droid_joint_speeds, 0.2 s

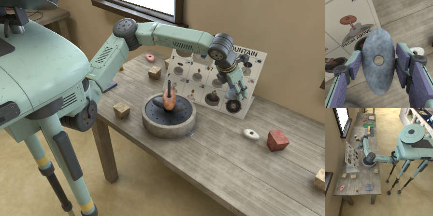R joints -20 109 84 99 95 78 -60, 753 -314 173, 44 -19 -88, -39 -92 0, 53. Torso joints 618. Base. Camera -47 -611 785, 57 49 -66, 65 -76 0

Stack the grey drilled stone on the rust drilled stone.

[-0.51, 0.05, -0.43, 0.58, -0.17, 0.23, -0.04, 0.64, 0.000, 0.000, 0.000, 0.00]
